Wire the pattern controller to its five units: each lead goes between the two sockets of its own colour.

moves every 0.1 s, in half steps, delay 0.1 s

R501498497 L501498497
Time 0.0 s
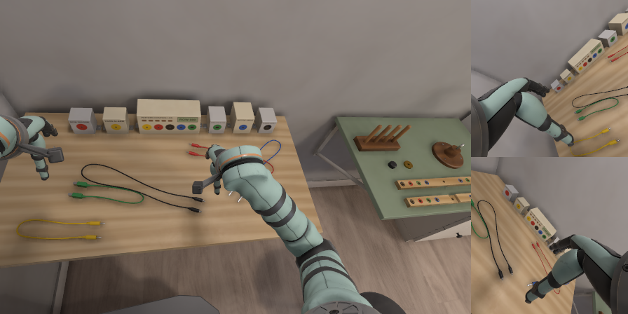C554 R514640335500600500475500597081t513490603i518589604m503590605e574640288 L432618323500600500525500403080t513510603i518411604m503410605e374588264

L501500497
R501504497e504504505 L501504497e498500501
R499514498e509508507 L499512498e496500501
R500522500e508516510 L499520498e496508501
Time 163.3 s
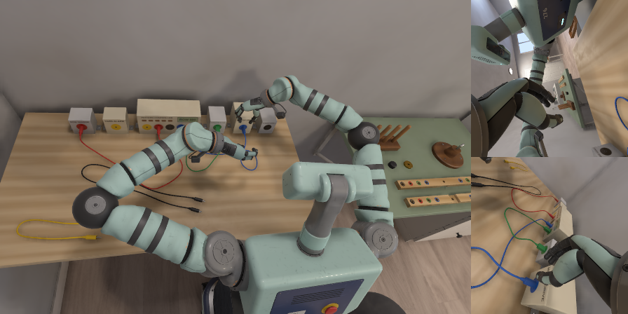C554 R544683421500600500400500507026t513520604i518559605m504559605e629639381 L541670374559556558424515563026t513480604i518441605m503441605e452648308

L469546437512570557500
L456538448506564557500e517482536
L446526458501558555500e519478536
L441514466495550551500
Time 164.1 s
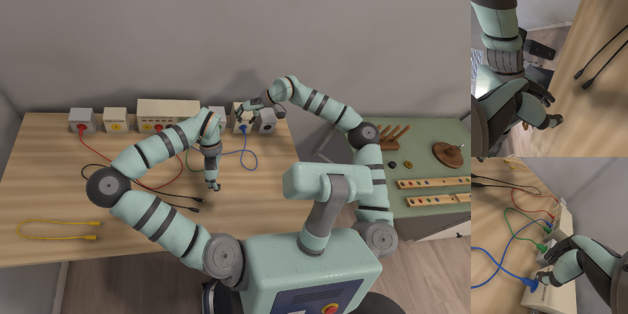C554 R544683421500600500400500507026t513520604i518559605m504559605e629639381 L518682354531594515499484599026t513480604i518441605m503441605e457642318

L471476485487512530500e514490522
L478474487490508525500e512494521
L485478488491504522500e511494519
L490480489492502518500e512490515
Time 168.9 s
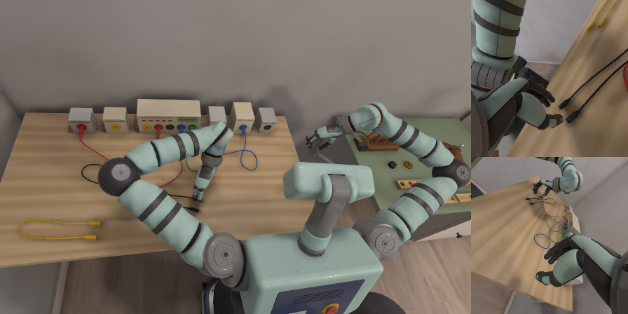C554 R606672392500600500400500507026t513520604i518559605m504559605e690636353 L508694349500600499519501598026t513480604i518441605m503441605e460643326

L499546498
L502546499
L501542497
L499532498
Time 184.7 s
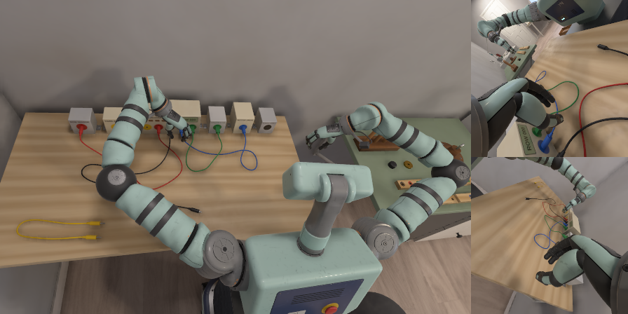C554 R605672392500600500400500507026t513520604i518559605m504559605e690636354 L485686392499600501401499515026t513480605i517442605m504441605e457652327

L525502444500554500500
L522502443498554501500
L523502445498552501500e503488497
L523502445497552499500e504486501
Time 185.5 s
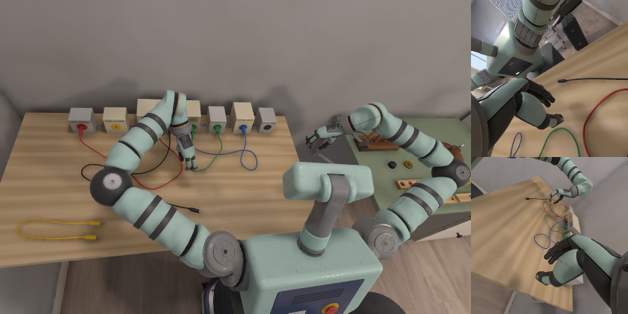C554 R605672392500600500400500507026t513520604i518559605m504559605e690636354 L495688368500600501443499582026t513480605i517442605m504441605e456648322

L523504445498552501500
L523504445498552501500
L522504443500552500500
L524506442499550498500
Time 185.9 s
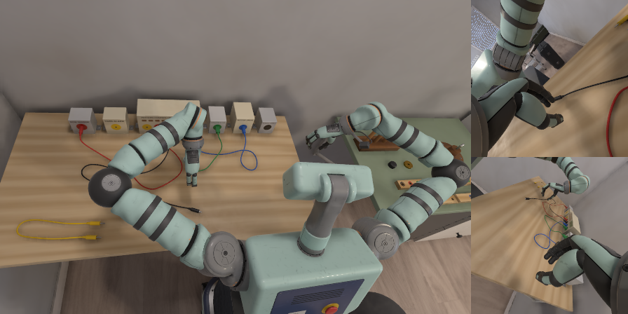C554 R605672392500600500400500507026t513520604i518559605m504559605e690636354 L499689356499600501480499598026t513480605i517442605m504441605e456646320

L524506442497550499500
L523508445498544501500
L520508450500534500500
L514506461500520500500
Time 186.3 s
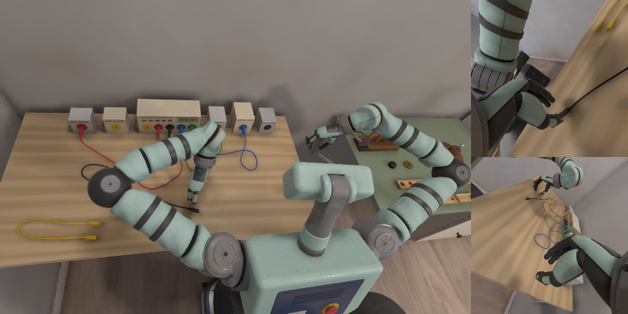C554 R606672392500600500400500507026t513520604i518559605m504559605e690636354 L504691344499600501515499599026t513480605i517442605m504441605e456644320

L509504473
L506502487
hold
hold
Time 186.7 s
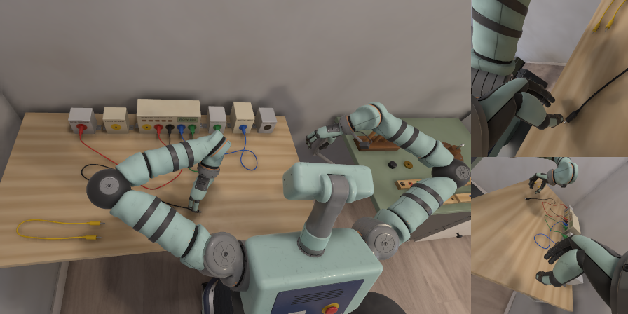C554 R605672392500600500400500507026t513520604i518559605m504559605e690636354 L506693339499600501521499598026t513480605i517442605m504441605e456645319

hold
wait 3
L501510497
L501526497499500498500
L501538496
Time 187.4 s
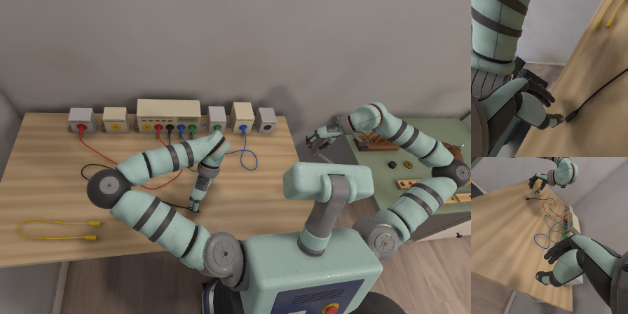C554 R606672392500600500400500507026t513520604i518559605m504559605e690636354 L506694339500600501521500598026t513480605i517442605m504441605e456645319

L501544496e499512509
L501544497
L501540497500502500500
L501530497
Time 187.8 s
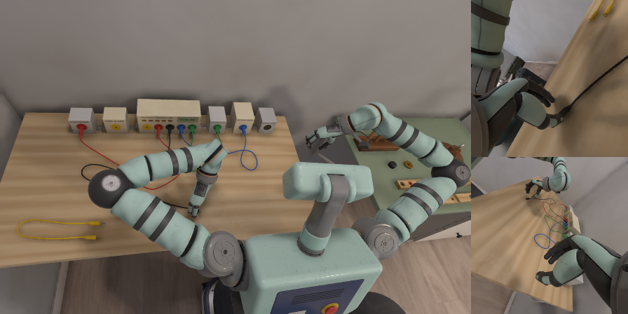C554 R605672392500600500400500507026t513520604i518559605m504559605e690636354 L506704339500600500521500598026t513480605i517442605m504441605e456648321

L501520497
L501512497
L499506498
L499502498
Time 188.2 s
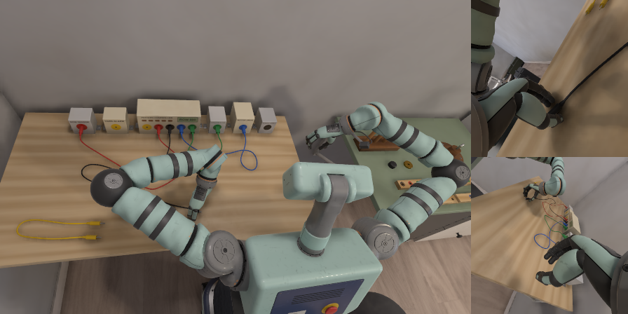C554 R605672392500600500400500507026t513520604i518559605m504559605e690636354 L506709339500600500522500598026t513480605i517442605m504441605e455651323

hold
hold
Lt500495500i500504500m500505500
hold
L499498498i500504500m500505500
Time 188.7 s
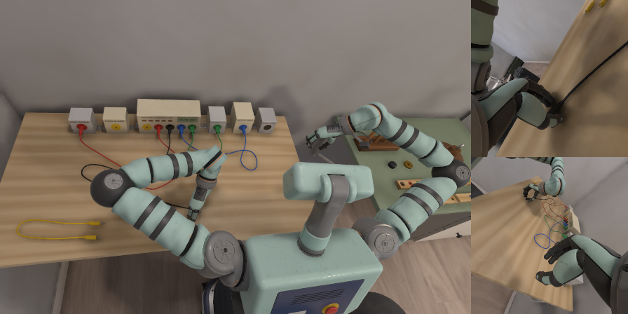C554 R606672392500600500400500507026t513520604i518559605m504559605e690636354 L506710339500600500522500598025t513480605i517442605m504442605e455651322

Lt500494500i500504500m500505500
Lt500495500i500504500m500505500
Lt500494500i500504500m500505500
L501500497t500493499i500504500m500505500
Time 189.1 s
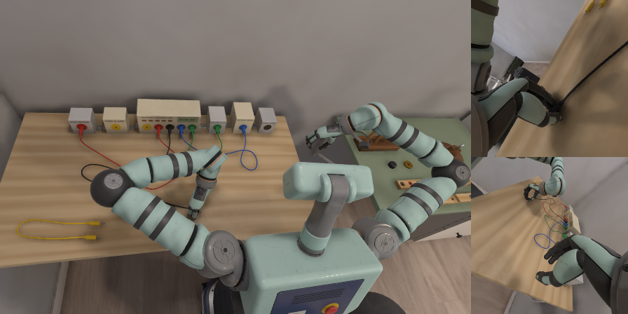C554 R606672392500600500400500507026t513520604i518559605m504559605e690636354 L506710339500600500522500598015t513476605i517447605m504449605e455651322

Lt500493499i500504500m500505500
Lt499497499i500505500m500501500
Lt500494498i500502499m500502499
Lt501485495i500507497m500505497
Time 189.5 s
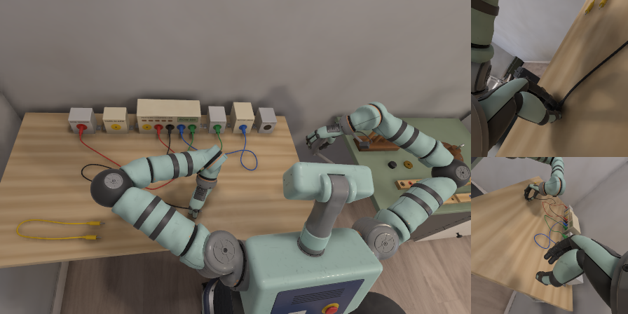C554 R606672392500600500400500507026t513520604i518559605m504559605e690636354 L506710339500600500522500598009t513474605i517451606m504452606e455651322

Lt502476490i499512494m500508496
Lt502474489i499514494m500509496
hold
hold
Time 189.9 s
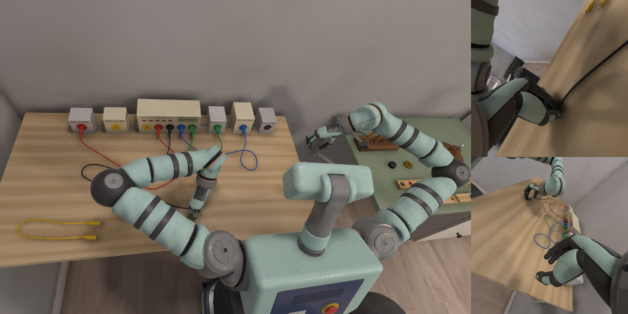C554 R606672392500600500400500507026t513520604i518559605m504559605e690636354 L506710339500600500522500598006t513472604i517452605m503453605e455651322

hold
hold
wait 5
L502490499
L506478504500498500500
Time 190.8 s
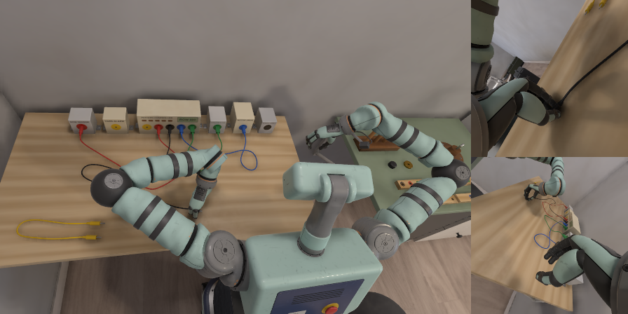C554 R606672392500600500400500507026t513520604i518559605m504559605e690636354 L506710339500600500522500598006t513471604i516452605m503453605e455651323

L516462515500490500500
L528450526500480500500
L545448541500466500500t501477490m501509495
L556452556500454500500
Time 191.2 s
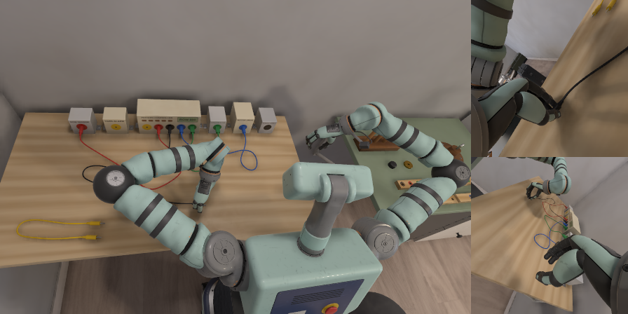C554 R605672392500600500400500507026t513520604i518559605m504559605e690636354 L510702342500600500514500599006t513471604i516452605m503453605e457649325

L564460564500448500500e532498552
L567470567500444500500
L569476567500444500500
L569482569502444499500
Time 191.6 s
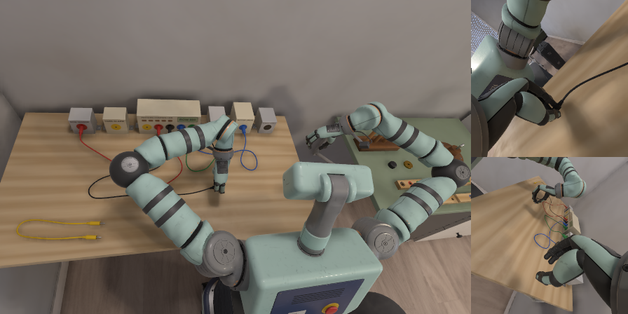C554 R606672392500600500400500507026t513520604i518559605m504559605e690636354 L523694356500600499475501597006t513471604i516452605m502453605e464648336

L570486570502442499500
L570488570501442497500
L569492573501444497500
L569496573502444499500
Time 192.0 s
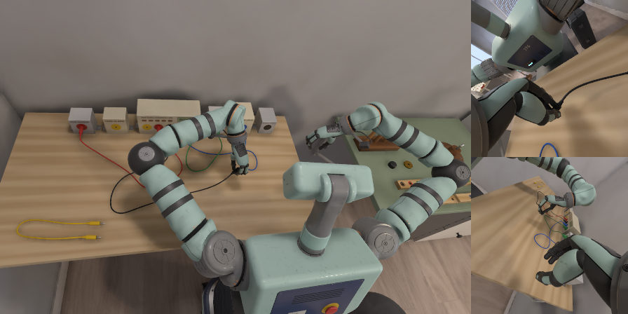C554 R606672392500600500400500507026t513520604i518559605m504559605e690636354 L539691372500600499437501578006t513471604i516452605m502453605e472651346

L569500575502442499500e543506538
L570502577502442499500
L568504577502444499500t500477490i500515493
L570508581504444499500
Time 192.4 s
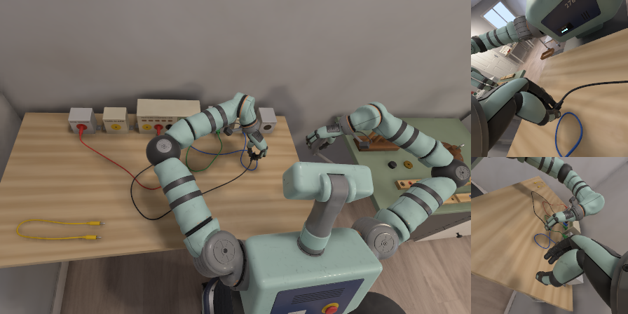C554 R606672392500600500400500507026t513520604i518559605m504559605e690636354 L555691389500600498410501544006t513471604i516452605m502453605e482652354

L568514584504444501500
L562520584504448501500
L551526575504462499500
L536530564504478499500
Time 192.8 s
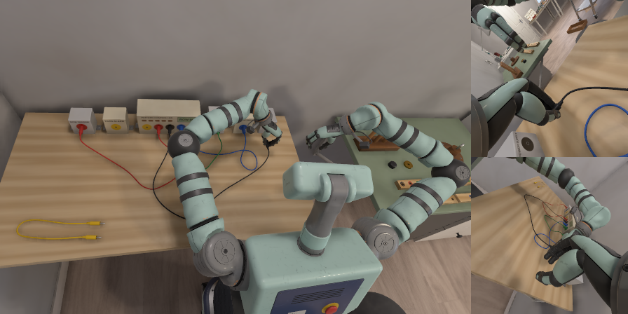C554 R606672392500600500400500507026t513520604i518559605m504559605e690636354 L570694408500600498400500504006t513471604i514452604m502454605e495654362

L517526543502490499500
L504520524
hold
hold
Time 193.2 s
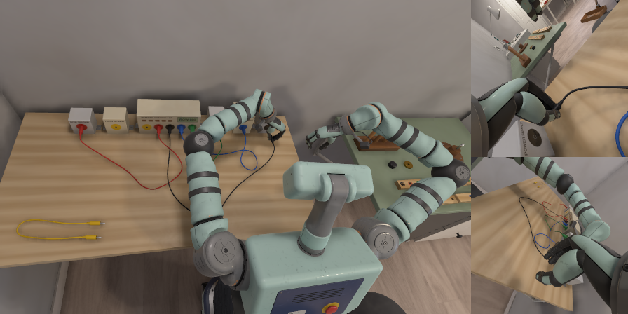C554 R606672393500600500400500507026t513520604i518559605m504559605e690636354 L576700418501600498400500494006t513471604i514452604m502454605e504658366

L499498496t499477490m502508496
hold
hold
hold
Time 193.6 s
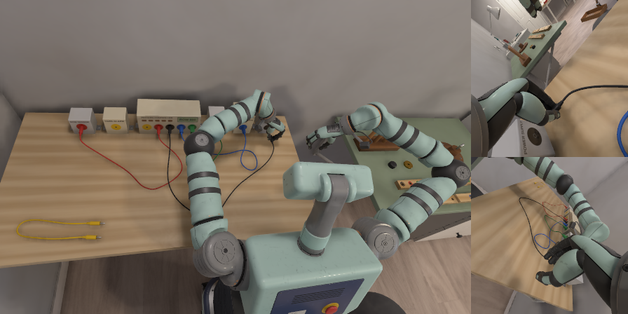C554 R606672392500600500400500507026t513520604i518559605m504559605e690636353 L576700419500600499400500494006t512471604i514452604m503453605e504658366

hold
hold
hold
L497496499
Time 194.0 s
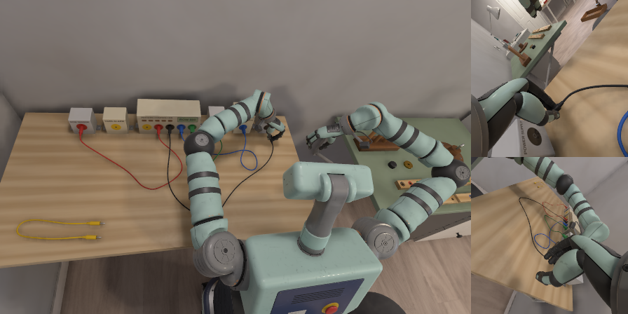C554 R606672392500600500400500507026t513520604i518559605m504559605e690636353 L576700419500600499400500494006t511471604i514453604m504452605e504658366

hold
hold
hold
L495496504500496500500t502477490m500510495
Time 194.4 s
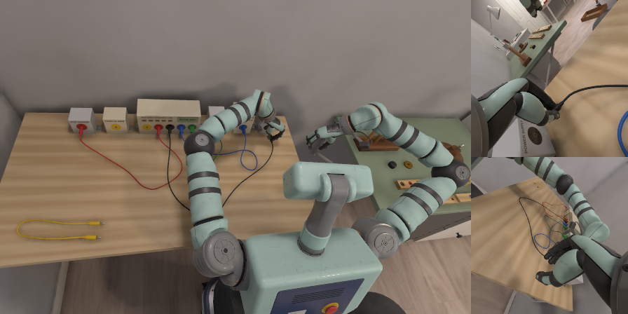C554 R606672392500600500400500507026t513520604i518559605m504559605e690636354 L576700419500600499400500494006t511471604i514453604m504452605e504658366

L494498513500492500500
L492498520502490499500
L492498524502488499500
L493498522500490500500
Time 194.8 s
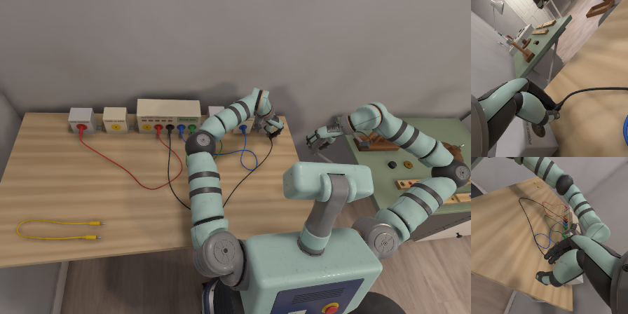C554 R606672392500600500400500507026t513520604i518559605m504559605e690636354 L574700423501600500401501488006t511471604i514453604m503453605e504658366

L495496515501492502500
L497496510
L498496507
L498496505
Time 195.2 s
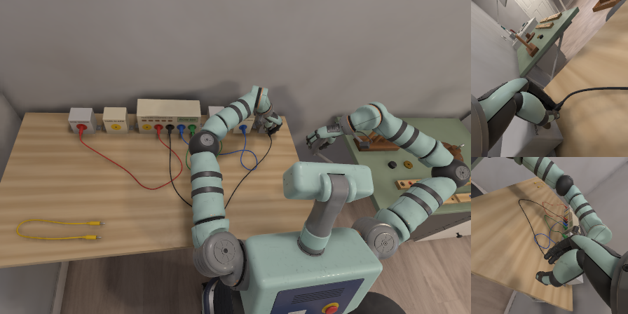C554 R606672392500600500400500507026t513520604i518559605m504559605e690636353 L574701427500600500401500483006t511471604i514453604m503453605e507659366

L496496506500502500500
L497496503500508500500
L497498503502514499500
L495498504
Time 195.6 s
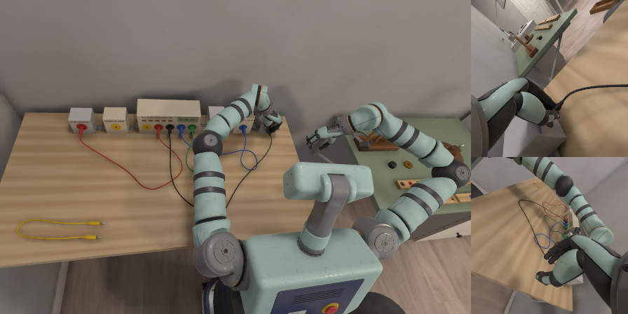C554 R606672392500600500400500507026t513520604i518559605m504559605e690636353 L574700428500600499401500488006t512471604i514452604m503453605e510659367

hold
hold
L496496501500508500500
L494498506500516500500
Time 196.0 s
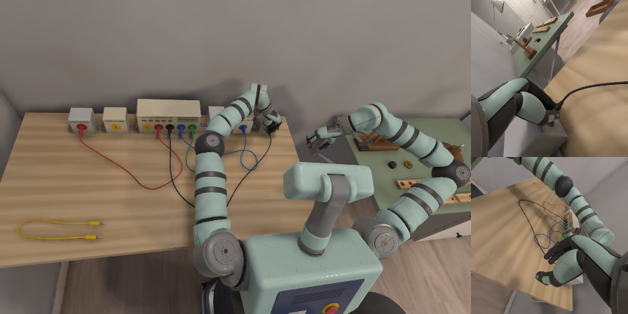C554 R606672392500600500400500507026t513520604i518559605m504559605e690636354 L573701429500600499400500491006t512471604i514452604m503453605e511660367

L493498509502518499500
L493500509502518499500
L492500507500516500500
L493500505501510502500
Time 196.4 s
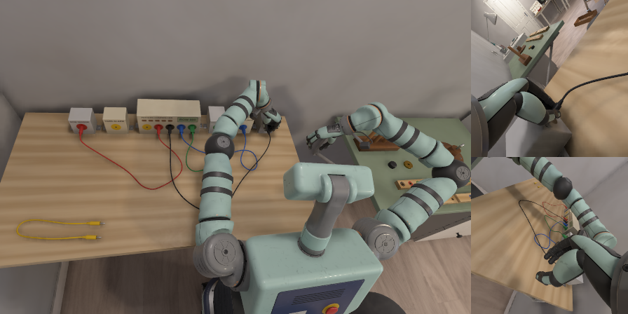C554 R606672392500600500400500507026t513520604i518559605m504559605e690636354 L573701430501600499400501505005t514471604i514452604m503454605e519661368

L492500503503504501500
Lt496478491i502516493m501508496
hold
hold
Lt496484494i503514495m501506497
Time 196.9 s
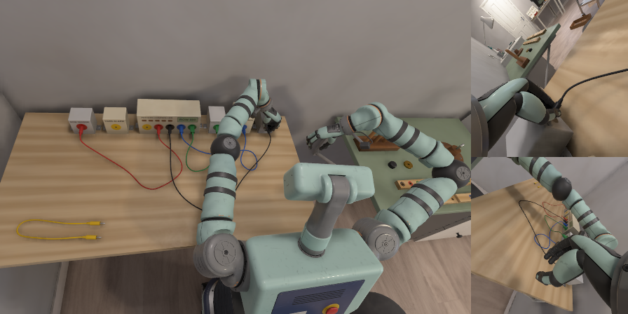C554 R606672392500600500400500507026t513520604i518559605m504559605e690636354 L573701431500600499400501509005t515470604i514451605m503453605e523661368

Lt498494498i501505499m500502499
Lt500501500i499500500m499500500
Li498500500m499499500
Lt499502500i499499499m500499500
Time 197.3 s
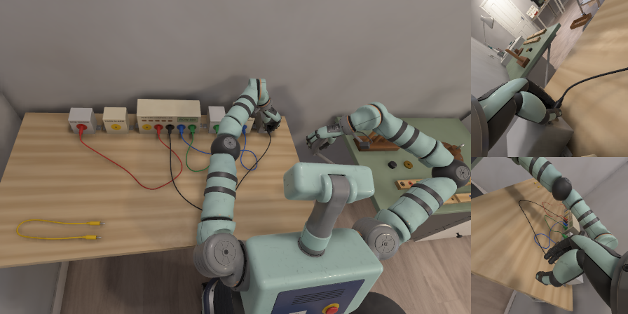C554 R606672392500600500400500507026t513520604i518559605m504559605e690636354 L573701431500600499400500508008t516471604i514449605m503452605e523661368

Lt499503500i499499499m500498500
Lt498506499i499496499m500494499
Lt497507500i501494500m500492500
Lt496507500i503495500m500492500
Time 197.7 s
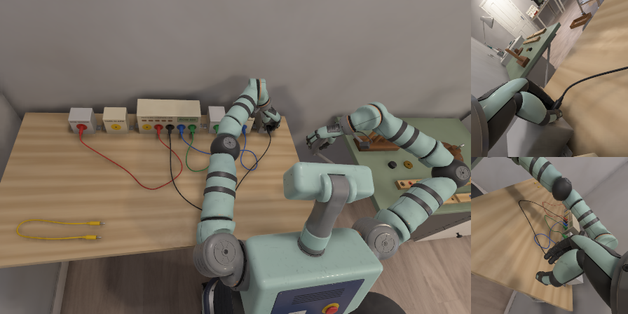C554 R606672392500600500400500507026t513520604i518559605m504559605e690636354 L572701431500600500400500508013t516473604i514446605m503449604e523661368

Lt495507501i502499501m501494501
L494498496t494506500i503501500m501498500
L494498494500494500500t493506500i502502500m500501500
L495498491500486500500t493505500m500502500
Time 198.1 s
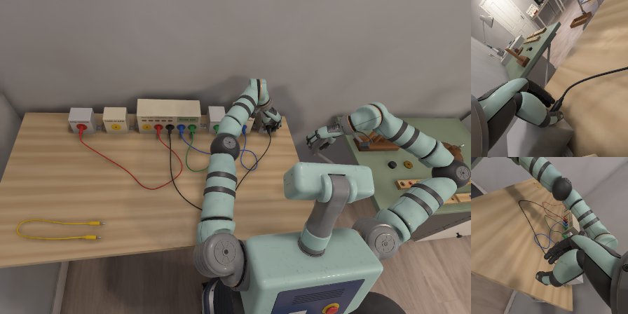C554 R606672392500600500400500507026t513520604i518559605m504559605e690636354 L573701431500600500400500507021t516476604i517444605m504442605e523661368

L495498487499476498500t493505500
L498498484499466498500m500501500
L501498480500458500500t500499500
L503496478500456500500t503497500
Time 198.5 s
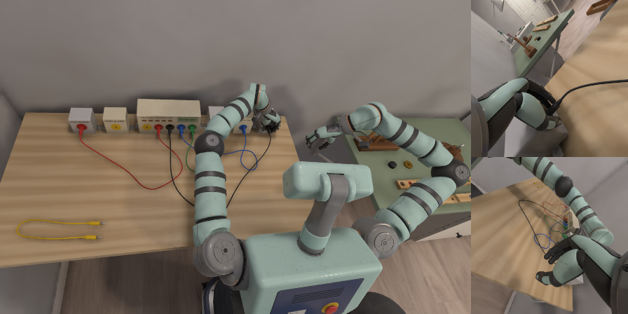C554 R606672393500600500400500507026t513520604i518559605m504559605e690636354 L572701429500600500401500485024t508481604i518445605m504444605e511660367

L501496480499462498500t504496500
L502496487499470498500
L499498492499484498500
hold
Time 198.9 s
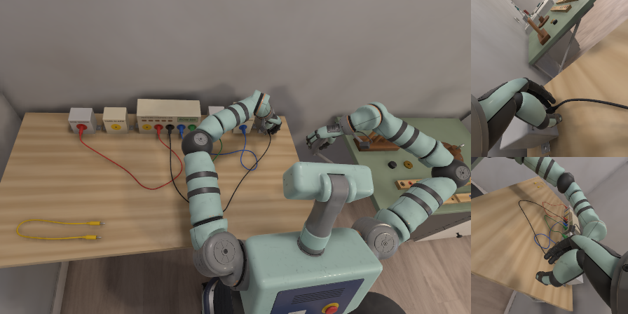C554 R606672392500600500400500507026t513520604i518559605m504559605e690636353 L573701426500600500408500460021t512478604i518445605m504444605e502656365

hold
hold
Lt501496500i500504500m500505500
hold
Lm500505500
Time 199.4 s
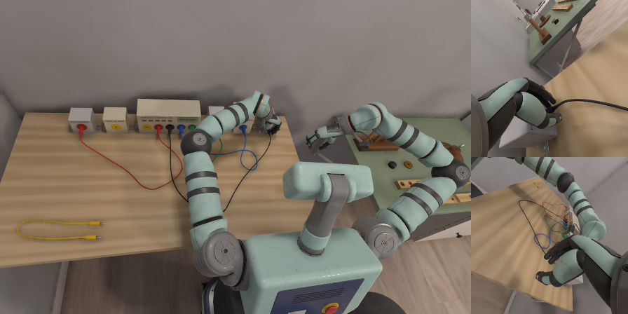C554 R606672392500600500400500507026t513520604i518559605m504559605e690636354 L573701426500600500408500460017t513476604i518446605m504446605e501656365

Lt500497500i500504500m500499499
L499496496t500497500i500504500m500499499
Lt500497500i500504500
Lt500497500i500504500
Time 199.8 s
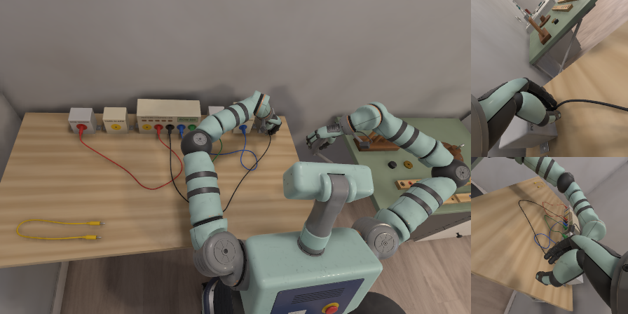C554 R606672392500600500400500507026t513520604i518559605m504559605e690636354 L573701426500600500408500460011t513472604i518451605m503445605e501656365

Lt500497500i500504500
Lt500497500i500499500
Lt500497500i500499500
Lt500499499i500503499
Lt500494498i499507498m500502500
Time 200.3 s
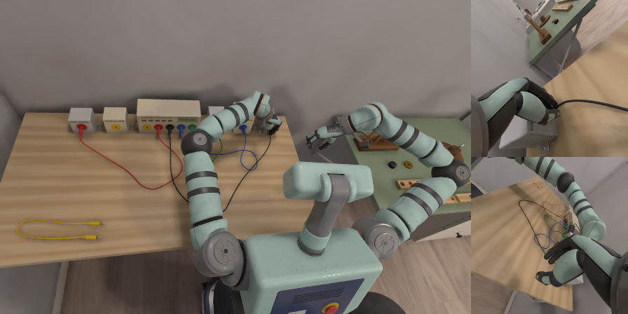C554 R606672392500600500400500507026t513520604i518559605m504559605e690636354 L573701426500600500408500460008t513469604i518452605m503445605e501656365

Lt501489496i499510497m500504499
Lt501487495i499511496
Lm500504498
L497498499500498500500t501487495i499511496
L496496501t502487495
L497496503t502485494i499512495m500504498
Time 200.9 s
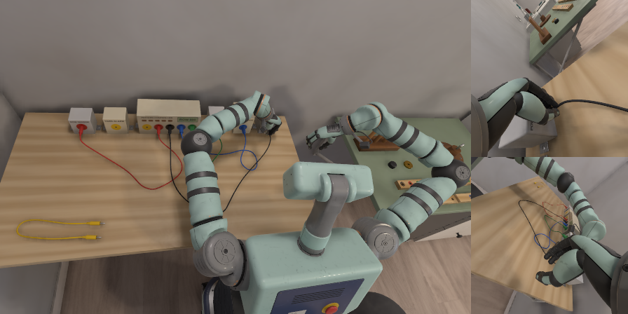C554 R606672392500600500400500507026t513520604i518559605m504559605e690636354 L573701426500600500409500459004t513468604i517454605m503447604e502656365

L496498508t502483493i499513494m500505498
L496498512t502482493i499514494
L495496515
L492496518t501481492m500505499
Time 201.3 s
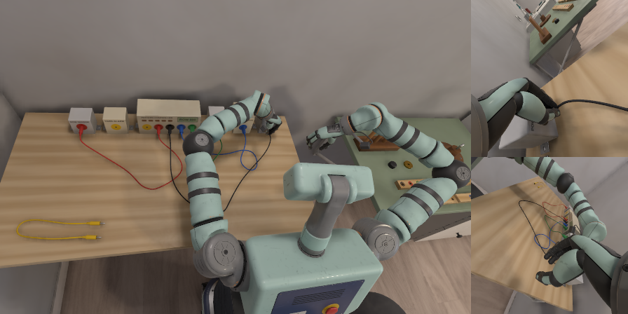C554 R606672392500600500400500507026t513520604i518559605m504559605e690636354 L574701427500600499408500460005t514469604i515455605m503448604e503657365

L490496520
L488496521
L487496522
L488496521504498501500
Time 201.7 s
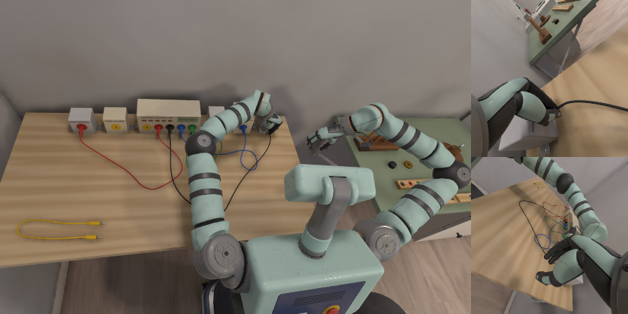C554 R606672392499600500400499507026t513520604i518559605m504559605e690636354 L574701427500600499408500460005t514471605i515457605m503450604e504657366

hold
hold
L486498520
L488498513t500480492i501511495m500502499
L490498502t499491496i502501498m500498500
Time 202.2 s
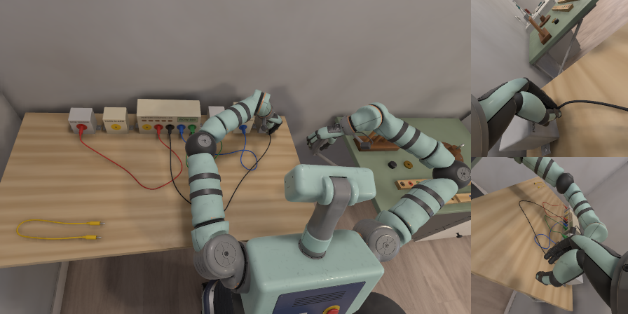C554 R606672392499600500400499507026t513520604i518559605m504559605e690636354 L574701427500600499408500460005t515471605i515457605m503450604e504658366

L492496495t498504499i502489500m500493501
L495494491t499510500i503486500m500492501
L498480488t498512501i502486501m500494501
L500458489t499508501
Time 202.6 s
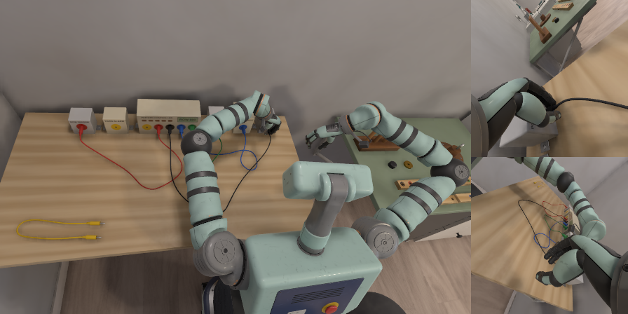C554 R605673393500600500400500507026t513520604i518559605m504559605e690636354 L573701427500600500409500459018t513475604i517446605m503443605e502656365

L504442494t500503500i500497500m500499500
L511434500i500501500
L511438502
L510450503i500501500
